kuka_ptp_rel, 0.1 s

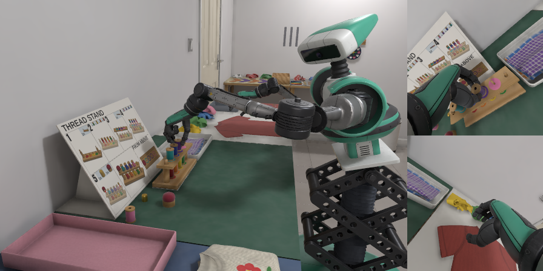R joints 14 52 10 140 29 -74 38, 522 -296 129, 40 -3 -92, 91 -8 40, 47, tips 14 16 124, 21 78 125, 4 78 125, -13 78 122, -28 80 110. L joints 108 55 -86 91 70 -62 36, 669 244 125, 3 -3 -100, -100 9 -4, 18, tips 15 -29 124, 23 -62 126, 6 -61 125, -10 -43 56, -22 -41 51. Torso joints 135. Base. Camera 331 1307 496, 21 -93 -30, -97 -22 1

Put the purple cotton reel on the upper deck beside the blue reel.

L: PTP_REL {A1 -0.10, A2 -0.03, A3 -0.02, A4 -0.04, A5 -0.08, A6 0.11, A7 0.02}
L: GRIP(3.1)
